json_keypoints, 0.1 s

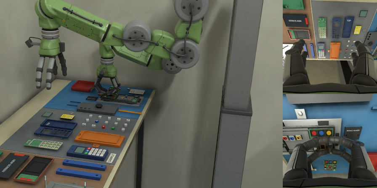R 467 -168 890, 0 0 -100, 100 0 0, 0, tips 18 -8 130, 18 6 130, -18 12 131, -18 -12 131. L 542 284 1110, 0 0 -100, 0 -100 0, 126, tips 18 74 147, 18 -74 147, -18 -74 147, -18 74 147. Base. Camera -27 1606 1616, 17 -92 -37, -98 -20 4
{"right": {"points": [466.8, -168.1, 1009.8, 456.8, -167.8, 889.8, 476.8, -167.9, 889.8], "thumb": [18.4, -7.8, 130.1], "index": [18.4, 5.5, 130.4], "middle": [-18.4, 11.6, 131.2], "ring": [-18.4, -11.9, 131.3]}, "left": {"points": [542.4, 283.6, 1230.0, 542.1, 210.6, 1110.0, 542.1, 356.7, 1110.0], "thumb": [18.4, 74.0, 146.6], "index": [18.4, -74.1, 146.5], "middle": [-18.4, -74.1, 146.5], "ring": [-18.4, 74.1, 146.5]}, "base": [0.0, 0.0, 0.000]}

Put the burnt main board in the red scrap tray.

{"right": {"points": [476.4, -175.2, 1028.2, 466.3, -175.8, 908.2, 486.3, -174.3, 908.2], "thumb": [18.4, -7.2, 130.1], "index": [18.4, 3.2, 129.1], "middle": [-18.4, 7.6, 129.3], "ring": [-18.4, -7.1, 129.0]}}
